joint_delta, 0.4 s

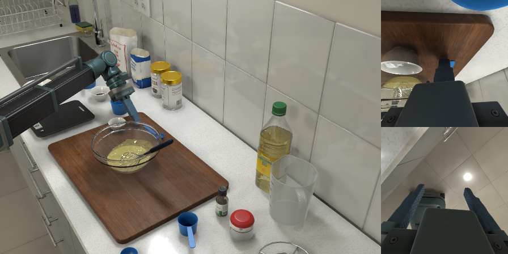R joints 2 119 164 0 -90 0, 732 -198 886, -1 0 -100, -3 -100 0, 80. L joints 74 163 163 40 -101 77, 382 784 945, 55 -36 -75, 55 84 0, 0. Torso joints 636. Camera 835 -404 1748, -18 82 -55, 98 21 -1

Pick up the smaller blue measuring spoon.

L484515515517460462528
